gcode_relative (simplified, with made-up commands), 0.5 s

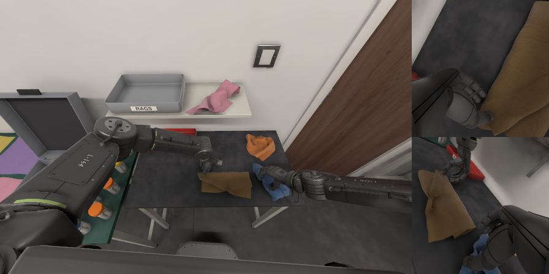R 399 -235 87, 1 13 -99, 81 57 8, 50, tips 13 8 104, 18 70 105, 3 71 105, -11 71 102, -24 72 92. L 461 22 32, -44 15 -88, -84 28 47, 24, tips 13 -21 105, 18 -58 105, 3 -57 106, -11 -58 102, -23 -60 92. Base. Camera 130 3 709, 63 4 -78, 6 -100 0

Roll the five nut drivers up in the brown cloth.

T1 G91 G1 X0.0 Y0.0 Z0.0 A0.0 B0.0 C0.0 S50.7
T2 G91 G1 X-2.3 Y3.6 Z-0.6 A0.0 B0.0 C0.0 S18.4
T2 M100 (thumb) 0.0 -4.3 -0.3
T2 M100 (index) 0.0 2.8 -0.1
T2 M100 (middle) 0.1 2.3 -0.2
T2 M100 (ring) 0.1 4.6 -0.1
T2 M100 (little) 0.1 4.4 0.0
